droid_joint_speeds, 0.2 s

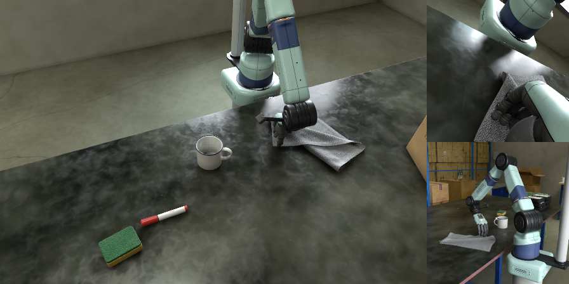R joints 28 38 16 100 -3 80 -167, 382 -101 20, 0 0 -100, -92 39 0, 30, tips 15 24 125, 20 69 125, 4 69 125, -13 70 121, -28 72 109. Camera 1011 -604 803, -64 27 -72, 38 92 0

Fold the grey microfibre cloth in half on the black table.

[0.00, 0.05, 0.00, 0.00, -0.01, -0.05, 0.00, 0.68, 0.000, 0.000, 0.000, 0.000, 0.000, 0.000, 0.000, 0.000, 0.000, 0.000, 0.000, 0.000, 0.000, 0.000, 0.000]
